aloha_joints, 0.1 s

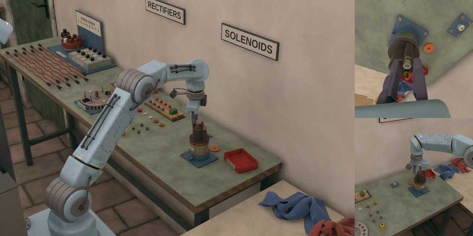R joints -9 42 6 66 -30 87 38, 665 125 165, 0 0 -100, 75 66 0, 22. Torso joints 488. Camera -399 -1164 1080, 53 70 -48, 79 -61 -1
[-0.150, 0.728, 0.106, 1.149, -0.517, 1.513, 0.665, 0.31, 0.488]

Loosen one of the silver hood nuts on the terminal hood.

[-0.185, 0.729, 0.020, 1.141, -0.457, 1.517, 1.100, 0.31, 0.488]
